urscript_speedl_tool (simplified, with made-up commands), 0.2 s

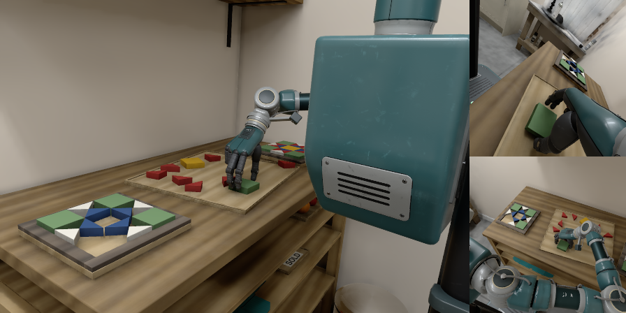R 42 297 879, -2 100 -1, -58 -2 -81, 69, tips 15 5 125, 24 88 125, 6 89 125, -10 41 66, -21 39 59. Base. Camera 330, 1 26 97, 100 -5 0

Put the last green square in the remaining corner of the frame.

speedl(in_tool([-0.001, 0.003, 0.011, 0.00, 0.00, 0.00]), a=5)
rq_move(74)
set_thumb([0.000, 0.000, 0.000])
set_index([0.000, 0.000, 0.000])
set_middle([0.000, 0.000, 0.000])
set_ring([0.000, 0.000, 0.000])
set_little([0.000, 0.000, 0.000])
set_base([0.000, 0.000, 0.00])
